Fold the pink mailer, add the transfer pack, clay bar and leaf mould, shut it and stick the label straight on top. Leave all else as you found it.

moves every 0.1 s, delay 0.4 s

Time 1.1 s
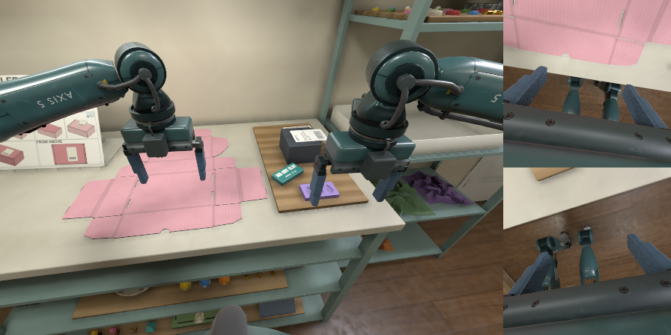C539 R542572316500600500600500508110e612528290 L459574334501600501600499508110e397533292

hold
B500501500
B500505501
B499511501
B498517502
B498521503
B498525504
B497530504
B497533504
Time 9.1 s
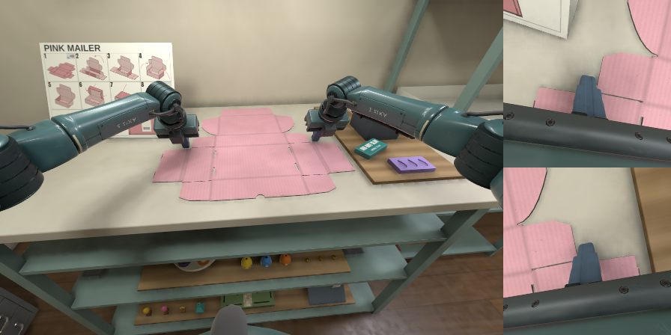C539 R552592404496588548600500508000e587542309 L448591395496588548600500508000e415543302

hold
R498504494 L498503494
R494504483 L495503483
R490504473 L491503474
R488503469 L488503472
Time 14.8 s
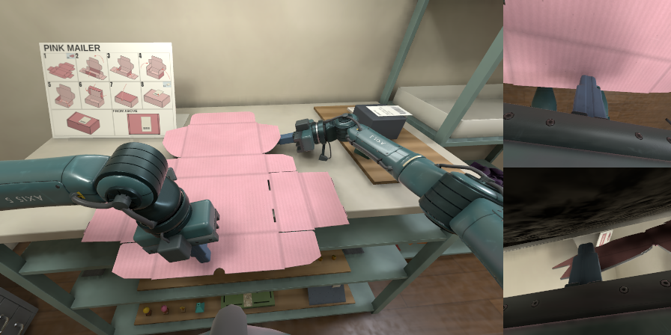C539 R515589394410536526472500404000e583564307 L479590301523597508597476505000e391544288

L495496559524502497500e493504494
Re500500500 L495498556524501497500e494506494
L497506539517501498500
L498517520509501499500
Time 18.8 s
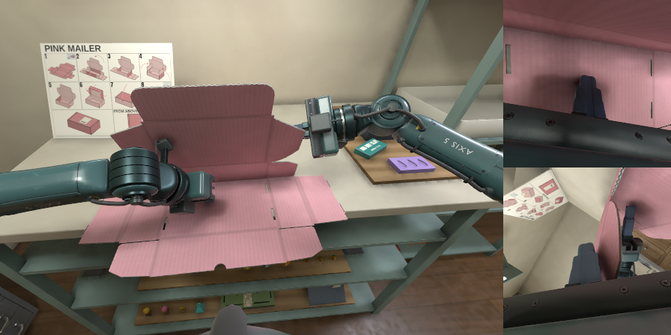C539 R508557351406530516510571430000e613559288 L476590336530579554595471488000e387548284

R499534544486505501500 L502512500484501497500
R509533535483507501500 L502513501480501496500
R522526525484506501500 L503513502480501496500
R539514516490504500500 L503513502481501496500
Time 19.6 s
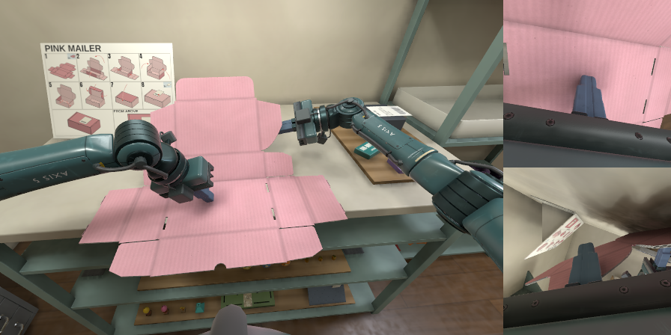C539 R512575386407532516503552415000e587562306 L476591337536588530593464496000e389546286

R509517479519480486500
R506520477520479485500
R506521477520478485500
R506520477520478485500
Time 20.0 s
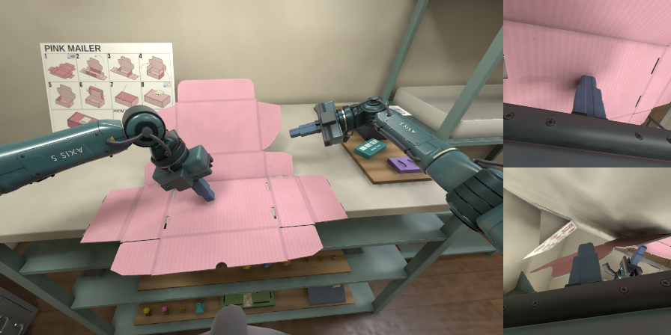C539 R528577384408538510515559420000e591561305 L476591337542591507591458504000e392547289

R506518479519480486500
R504512487511487491500
R502506497504495496500
hold
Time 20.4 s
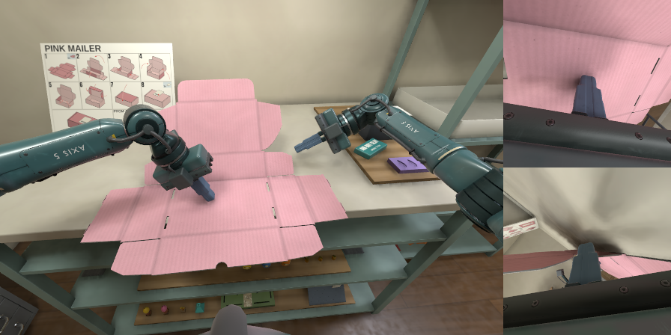C539 R531585374417556497550571450000e594559304 L476591338542590506590458505000e393548289

hold
hold
hold
R500501502
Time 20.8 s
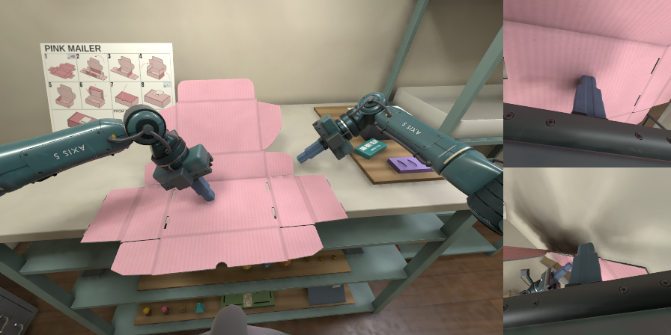C539 R532589369425566494564570470000e597559302 L476591338542590506590458505000e393548289

R500502503
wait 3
R484506503499499500500 L502511501499498500500
R470510504499498500500 L502511501499497500500
R471505500500497500500 L502511501
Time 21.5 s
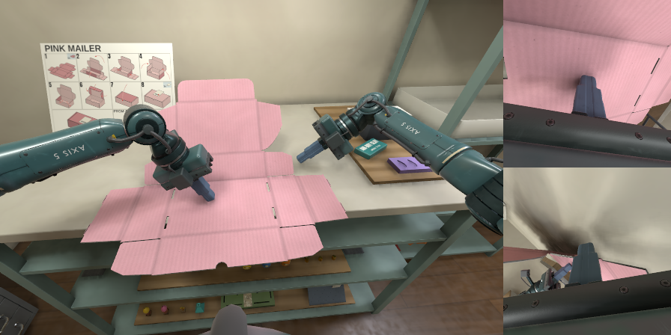C539 R532589370425566494564570469000e596559302 L476591338542590506590458505000e393548289

R484495494
R493483486e513492495 L502511501499499501500
R493475479
R487473476
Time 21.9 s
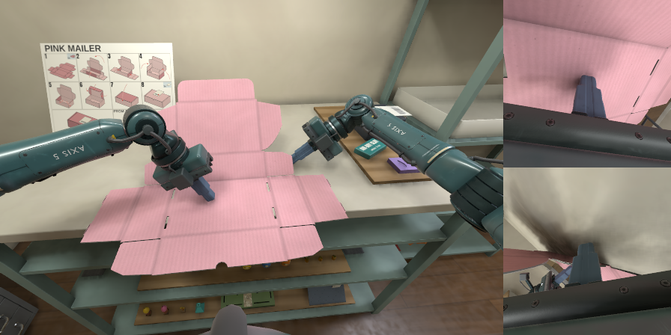C539 R524591370425566492565570470000e592560304 L476591338542590507590457507000e393548289

R481475478
R473481484
R468489489
R466498494
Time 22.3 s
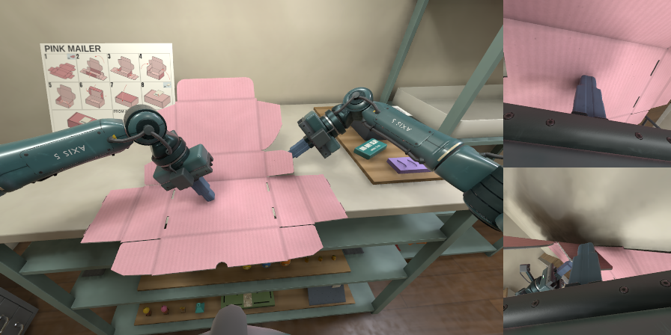C539 R520583364425566491565570471000e596557303 L476591338542591507590458507000e393548290

R469503499
R481504502
R497502502
R520500503
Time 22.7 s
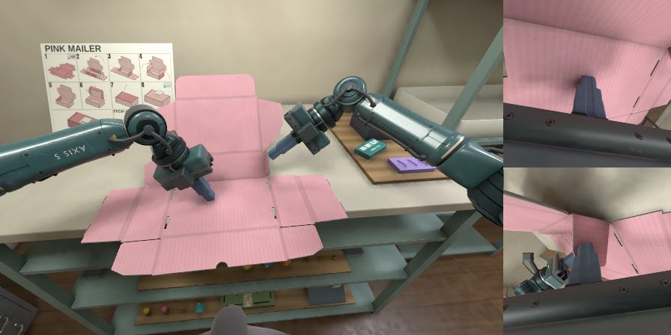C539 R509576357425566491565570471000e596555303 L476591338542591507590458507000e393548290

R539501505
R545509510500499500500
R539516511502497499500
R525511493508488495500
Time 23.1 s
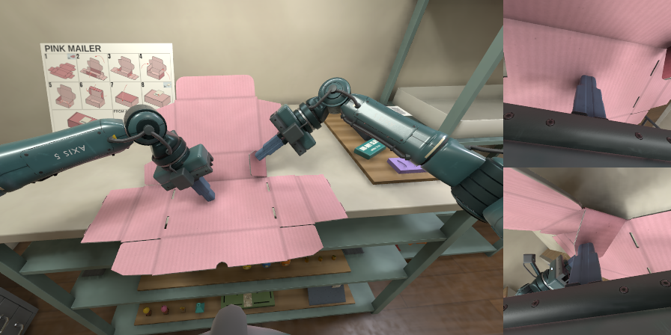C539 R503577357425566491565570471000e592556306 L476591338542591507590458507000e393548290

R514500471515480491500
R508494458519475489500
R507494456520474488500
R503496457520474488500e513486492
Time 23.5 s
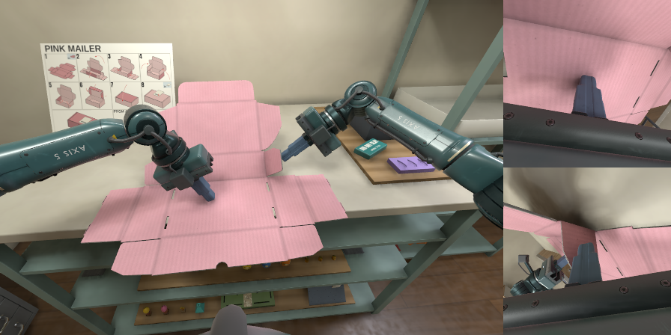C539 R520580360426567491567570475000e598557302 L476591338542591507590458507000e393548289

R497498457519474488500
R491501459518475489500
R485505460518475489500
R478508462517476489500
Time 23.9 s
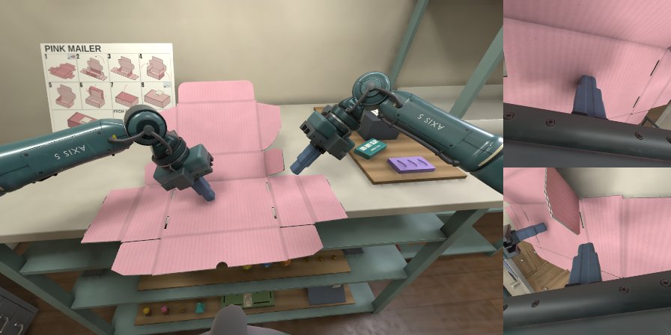C539 R523578342442581488578559520000e605554297 L476591338542591507590458507000e393548290

R472510464517477490500
R470511465517477490500
R470510465517477490500
R470510465517477490500
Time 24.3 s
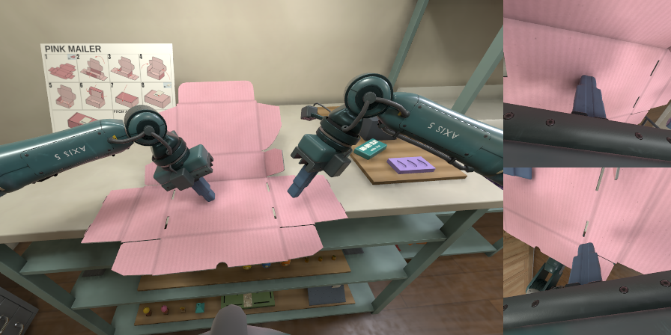C539 R519579325460592494571535561000e607550297 L476591338542591507590458507000e393548290

R469510465517477490500
R469510466517477490500
R470511468516478490500
R478517476511484493500
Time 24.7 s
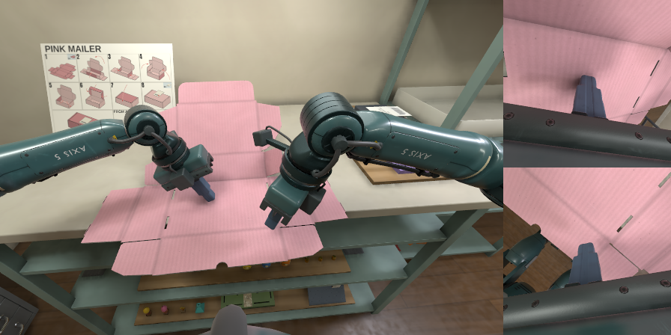C539 R506583309475596507549506587000e595548305 L476591338542591507590458507000e393548290

R486524485507490496500
R494530494503495498500
R498531498
R500521501
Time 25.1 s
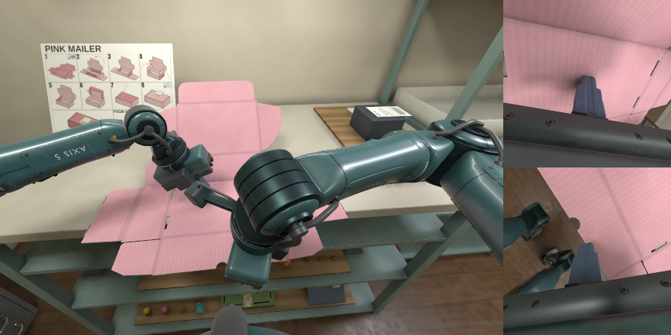C539 R493587295484596524517479596000e573545314 L476591338542591507590458507000e393548290

hold
hold
hold
hold
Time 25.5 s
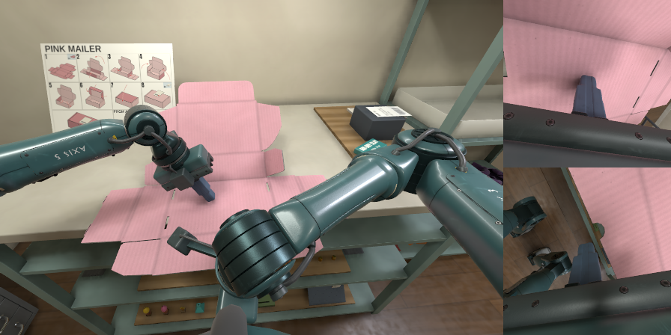C539 R491599292485595528511474596000e564549315 L476591338542591507590458507000e393548290

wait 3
R501499507500500501500 L501513501
R501498512499499502500 L501515501
R501497511499499502500
R500495505
R500491502498500502500
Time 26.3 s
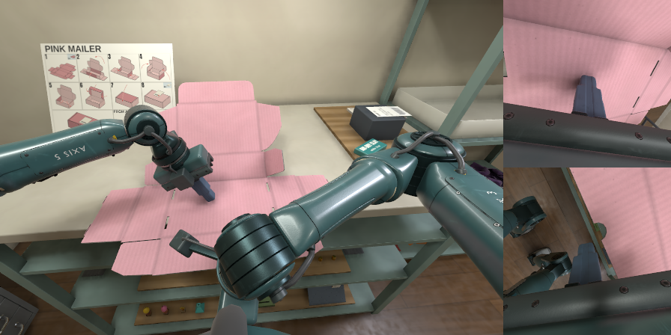C539 R491600292485595527511474596000e565550315 L476591338542591507590458508000e393548290

R500486503496501503500
R499480507493509506500
R499476512491517509500
R498476518490521510500 L501515500499500501500
